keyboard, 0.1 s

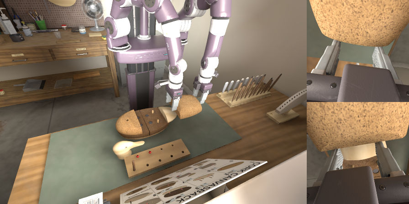R 118 511 577, -1 100 0, 34 0 -94, 61. L 282 508 634, 1 100 1, -34 -1 94, 60. Base. Camera 644, 3 65 76, 100 -4 0

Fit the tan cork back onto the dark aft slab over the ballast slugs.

R> a18 r5 s6 x1 L> a18 r5 s6 x1
